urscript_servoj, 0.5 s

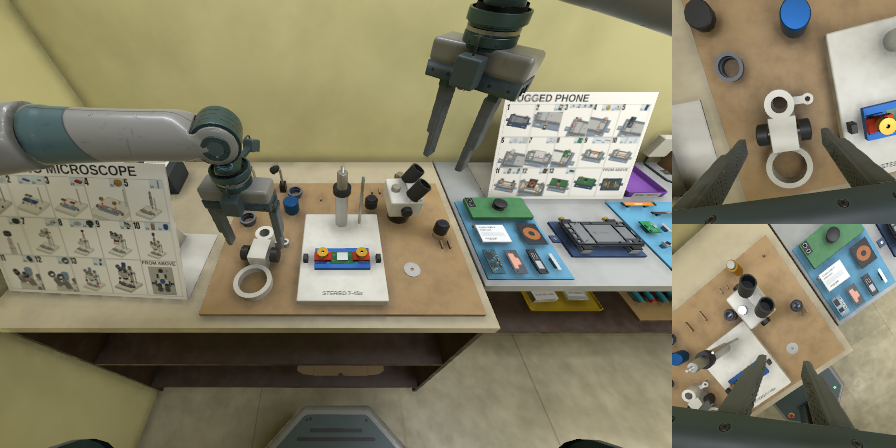R joints 112 41 -86 110 -69 101 116, 530 -191 301, 1 1 -100, -71 -71 -1, 51. L joints 97 42 -99 122 92 -83 -107, 509 184 90, 0 0 -100, -9 -100 0, 106. Torso joints 618. Base. Head 0 48. Camera 135 0 561, 67 0 -74, 0 -100 0
servoj([1.9503, 0.7114, -1.4974, 1.9117, -1.1959, 1.7592, 2.0327]) # right
rq_move(154) # right
servoj([1.6916, 0.7409, -1.7326, 2.1209, 1.6019, -1.4572, -1.8593]) # left
rq_move(45) # left
set_torso([0.618])
set_base([0.000, 0.000, 0.0000])
set_head([0.0005, 0.8347])

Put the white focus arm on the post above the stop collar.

servoj([1.9768, 1.0117, -1.4741, 2.0663, -1.1613, 1.8423, 1.9077]) # right
set_base([0.000, 0.000, -0.0003])
set_head([-0.0018, 0.8343])
